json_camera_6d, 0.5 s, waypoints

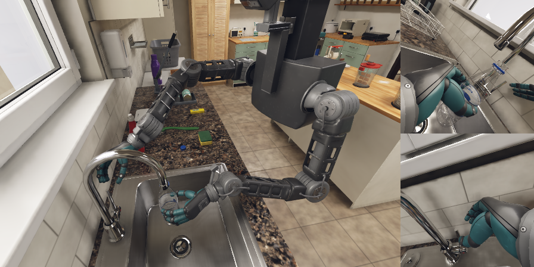R -300 154 633, -7 97 -22, -99 -5 12, 43, tips 15 19 124, 21 76 125, 4 76 125, -12 76 122. L -107 242 654, -92 9 37, 26 -57 78, 56, tips 15 -11 124, 21 -82 125, 4 -82 125, -12 -82 121. Base. Camera 648, -3 -82 -57
{"right": {"position": [-0.300, 0.154, 0.633], "rotation": [-0.105, -0.223, -0.969, -0.992, -0.048, 0.119], "gripper": 0.043, "thumb": [0.015, 0.019, 0.124], "index": [0.021, 0.076, 0.125], "middle": [0.004, 0.076, 0.125], "ring": [-0.012, 0.076, 0.122]}, "left": {"position": [-0.107, 0.242, 0.654], "rotation": [-0.281, -0.817, -0.504, 0.261, -0.570, 0.779], "gripper": 0.056, "thumb": [0.015, -0.011, 0.124], "index": [0.021, -0.082, 0.125], "middle": [0.004, -0.082, 0.125], "ring": [-0.012, -0.082, 0.121]}, "base": [0.000, 0.000, 0.000]}

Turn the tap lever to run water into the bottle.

{"right": {"position": [-0.302, 0.198, 0.623], "rotation": [-0.106, -0.225, -0.969, -0.992, -0.049, 0.120], "gripper": 0.013, "thumb": [0.017, 0.044, 0.118], "index": [0.021, 0.060, 0.123], "middle": [0.004, 0.067, 0.124], "ring": [-0.012, 0.069, 0.122]}, "left": {"position": [-0.100, 0.259, 0.627], "rotation": [-0.281, -0.818, -0.503, 0.262, -0.569, 0.779], "gripper": 0.042, "thumb": [0.017, -0.038, 0.120], "index": [0.021, -0.066, 0.124], "middle": [0.004, -0.074, 0.124], "ring": [-0.012, -0.079, 0.122]}, "base": [0.000, 0.000, 0.000]}
